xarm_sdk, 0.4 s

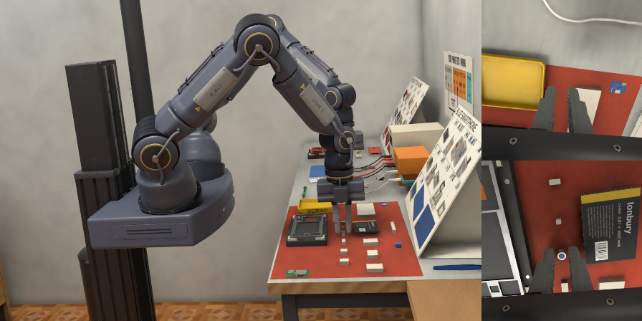R 478 -112 802, 0 0 -100, 100 0 0, 16. L 491 137 870, 0 0 -100, 100 4 0, 13. Base. Camera 486 -1441 1286, -18 96 -22, 98 16 -10
right.set_servo_cartesian([478.0, -112.0, 802.2, 179.9, 0.1, 89.9])
right.set_gripper_position(123)
left.set_servo_cartesian([491.3, 136.7, 870.1, 179.7, 0.2, 92.2])
left.set_gripper_position(103)
base.move(0.0, 0.0, 0.0)

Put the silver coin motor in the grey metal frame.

right.set_servo_cartesian([478.0, -111.9, 802.3, 179.9, 0.1, 89.9])
right.set_gripper_position(78)
left.set_servo_cartesian([491.4, 136.7, 870.0, 179.7, 0.2, 92.2])
base.move(0.0, 0.1, 0.0)
